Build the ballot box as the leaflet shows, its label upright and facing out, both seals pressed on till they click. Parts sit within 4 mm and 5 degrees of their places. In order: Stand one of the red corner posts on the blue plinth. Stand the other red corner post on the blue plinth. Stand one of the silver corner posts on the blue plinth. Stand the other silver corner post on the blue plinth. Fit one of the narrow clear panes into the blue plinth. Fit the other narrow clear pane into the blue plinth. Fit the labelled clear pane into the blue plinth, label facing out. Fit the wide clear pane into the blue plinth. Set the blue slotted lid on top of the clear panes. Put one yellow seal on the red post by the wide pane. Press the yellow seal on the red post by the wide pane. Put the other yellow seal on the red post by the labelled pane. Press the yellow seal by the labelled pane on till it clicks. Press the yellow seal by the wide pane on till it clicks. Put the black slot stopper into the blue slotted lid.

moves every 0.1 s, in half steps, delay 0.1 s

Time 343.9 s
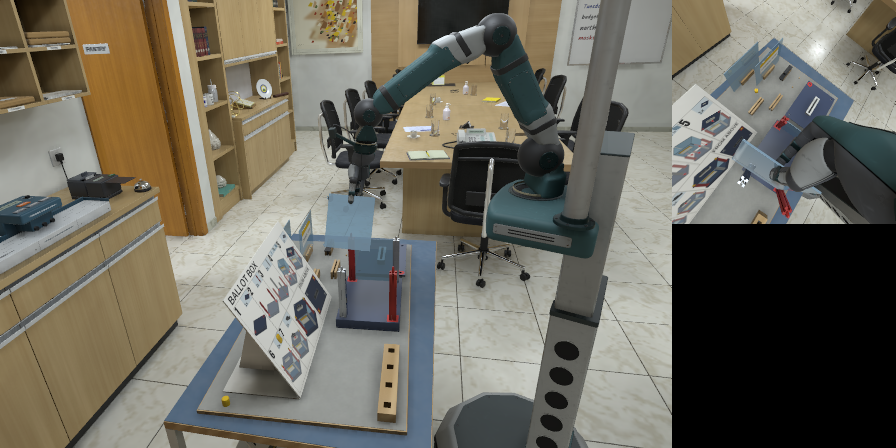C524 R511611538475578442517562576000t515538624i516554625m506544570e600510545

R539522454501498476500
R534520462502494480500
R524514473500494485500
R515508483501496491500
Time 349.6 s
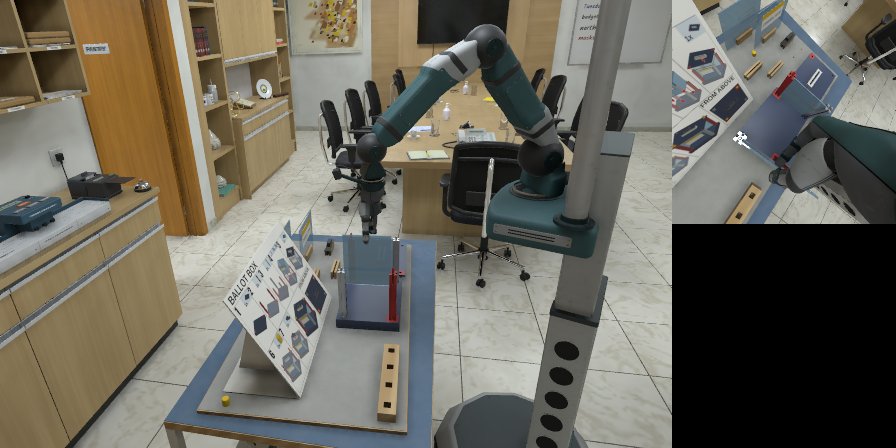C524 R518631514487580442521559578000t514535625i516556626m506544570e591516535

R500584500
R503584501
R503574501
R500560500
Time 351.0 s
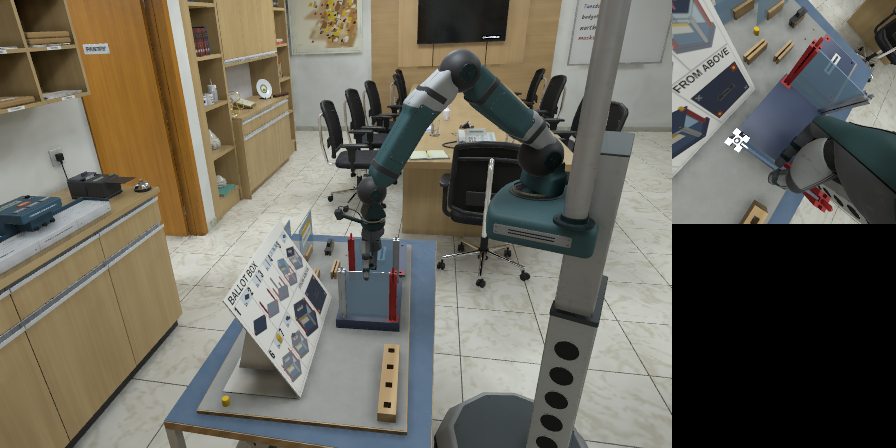C524 R518657514487580442521559578002t514534625i516558626m506543573e577528532

Rt500461497i504535497m498560541
Rt501473496i505523496m500552519
Rt501485497
Ri502504499m500511500
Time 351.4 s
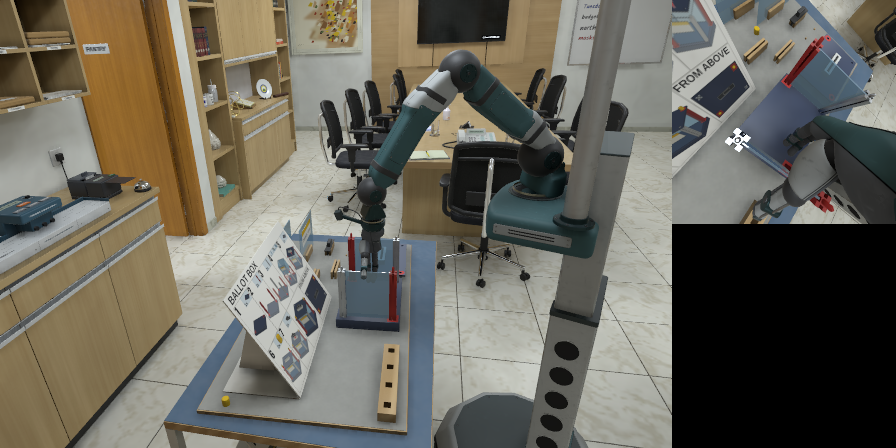C524 R518657514487580442521559578090t515494624i519602625m504596626e577529532

Rm500504500
R500490500t500511501i500489501m500488500
R500468500m500488500
R499446503500498500500t500514501i500488500m500489500
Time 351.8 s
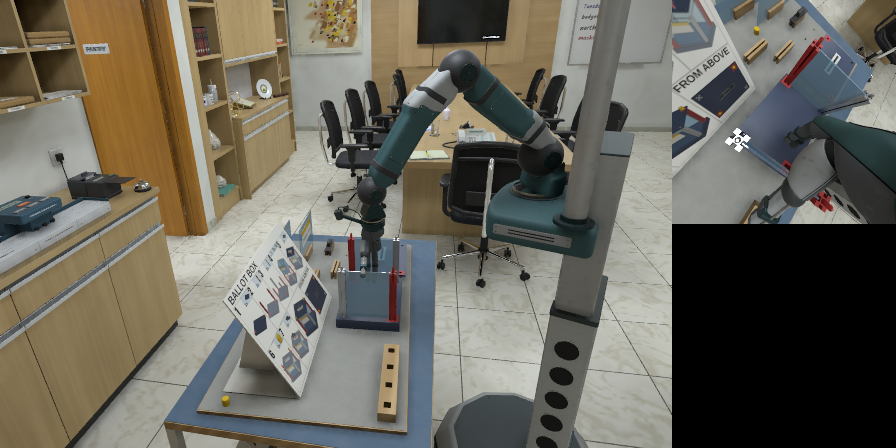C524 R518656514487580442521559578096t515490624i521602625m504603626e577528532

R497430508499496503500t500512500i500491499m500488500
R488438518500488504500t500512500i500490500m500488500
R475464534499478509500t500512500i500488500m500488500
R463490548498470512500t500511500i500488500m500488500
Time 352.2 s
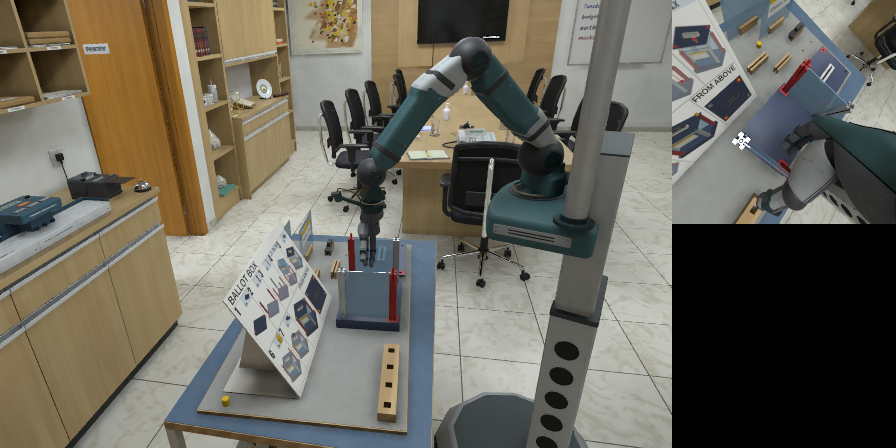C524 R517644515488580441516560578064t515507624i521586625m504586626e583522534

R461500553501466513500t500510500i500488500m500488500
R462502555502466514500t500509500i500493500m500489500
R463500556503468514500t500508500i500495500m500494500
R463502558505468513500t500503500i500496500
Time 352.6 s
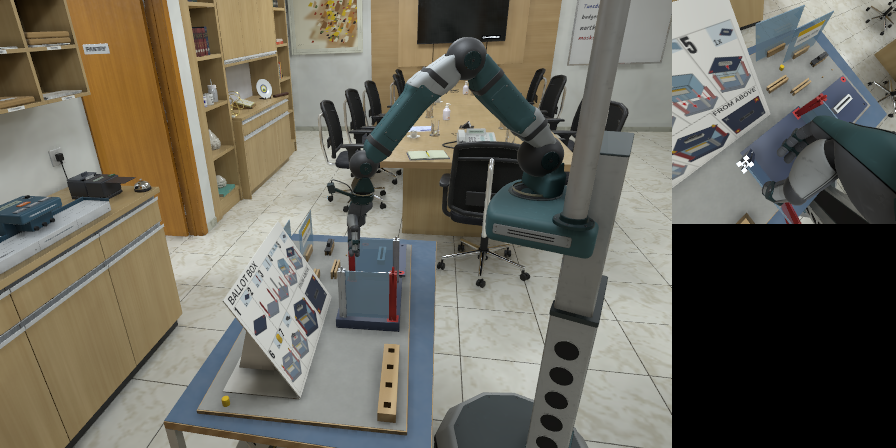C524 R509642526495579439492560579037t515520625i521572626m504572626e582522540

R464502560506468515500i500499500
R465502562508468514500t500501499i500498499m500498499
R466500564510468513500t500502500i500499500m500499500
R465500566510468513500t500502500i500498500m500499500
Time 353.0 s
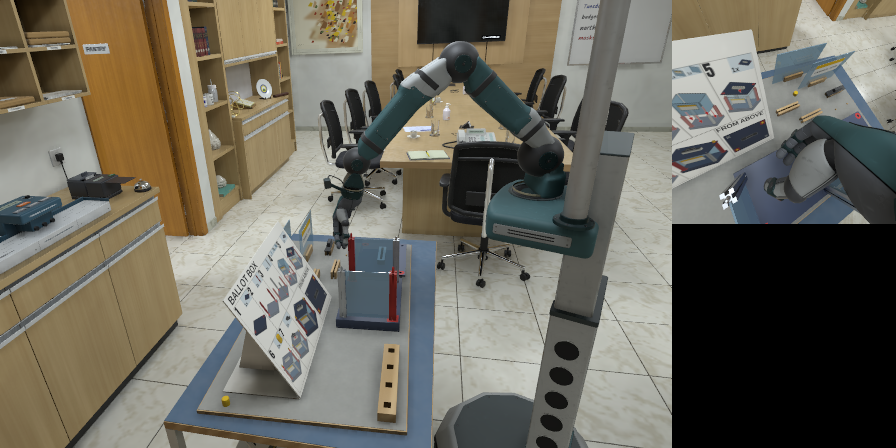C524 R501643539501582443467555577030t515523624i521569625m504569625e579525546

R465502568512468514500t500502500
R468502569513470512500t500501500i501500500
R466500570513470512500i500501500m500501500
R467500572515470511500i500501500
